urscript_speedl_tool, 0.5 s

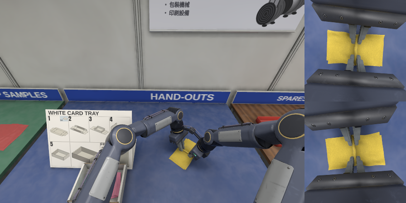R 210 695 439, -25 94 24, 69 0 73, 8. L 166 695 479, 25 94 -23, -68 0 -73, 8. Base. Camera 1512, 0 61 80, 100 0 0

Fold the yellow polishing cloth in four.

speedl(in_tool([0.003, 0.000, -0.007, 0.01, -0.01, 0.01]), a=5) # right
rq_move(243) # right
speedl(in_tool([0.003, -0.001, -0.008, 0.00, 0.01, 0.01]), a=5) # left
rq_move(243) # left
set_base([0.000, 0.000, 0.000])
